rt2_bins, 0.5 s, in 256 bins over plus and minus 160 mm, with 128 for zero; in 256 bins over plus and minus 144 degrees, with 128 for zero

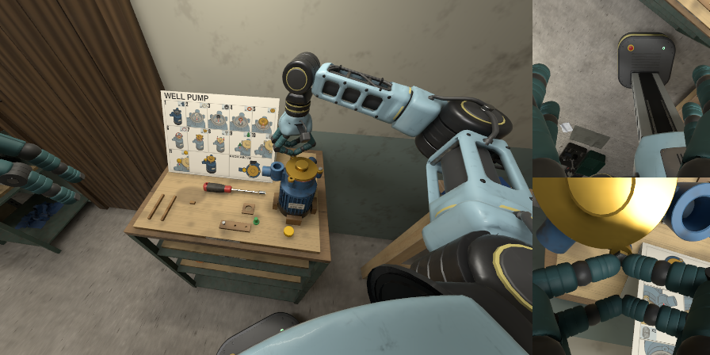R 489 -278 1009, 0 0 -100, 24 97 0, 1, tips 19 -8 109, 19 9 109, -19 6 107, -19 -5 108. L 362 196 1205, 0 0 -100, 0 -100 0, 112, tips 19 66 131, 19 -66 131, -19 -66 131, -19 66 131. Base. Head -24 49. Camera 125 -32 1390, 60 -27 -75, -41 -91 0

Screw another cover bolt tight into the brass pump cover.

0 116 120 128 128 128 77 255 128 128 128 128 128 128 128 128 128 128 128 128 128 128 128 128 128 128 0 128 128 128 128 128 128 128 128 128 128 128 128 128 128 128 128 128
